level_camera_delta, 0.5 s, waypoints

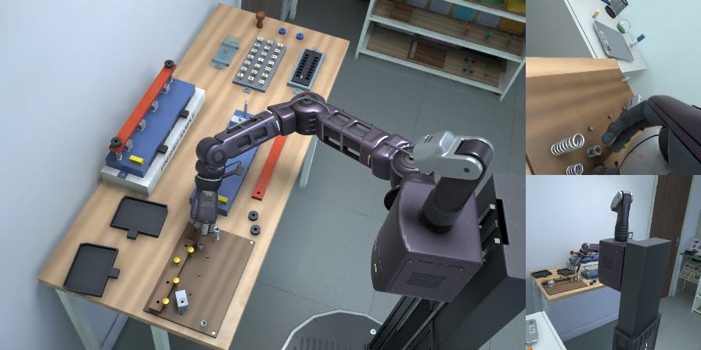R -45 1220 727, -16 99 -1, 5 0 -100, 22, tips 12 22 104, 20 57 106, 6 57 105, -9 34 55, -18 33 50. Base. Camera 1284, 7 80 59, 100 -8 0

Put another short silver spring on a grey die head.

R494506473500491501501t500500500i500500500m500501500r500500500l500500500
